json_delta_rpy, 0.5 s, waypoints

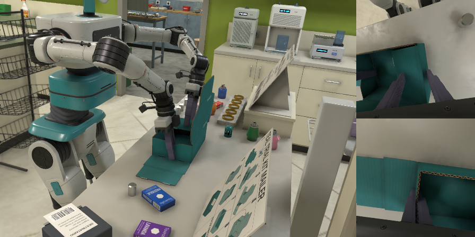R 462 -86 818, 22 0 -98, 2 100 0, 3. L 463 122 873, -1 -32 -95, 3 95 -32, 56. Base. Camera 764 -1118 1415, -25 89 -38, 95 30 8

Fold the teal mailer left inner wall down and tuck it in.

{"right": {"position": {"x": -1.0, "y": 0.0, "z": -8.9}, "rotation": {"roll": 0.0, "pitch": 0.2, "yaw": -0.2}, "grip": 0.00}, "left": {"position": {"x": 1.2, "y": -0.1, "z": -19.4}, "rotation": {"roll": 14.6, "pitch": -0.5, "yaw": 0.0}, "grip": 0.41}, "base": {"forward": -0.1, "left": 0.0, "turn_left": 0.0}}
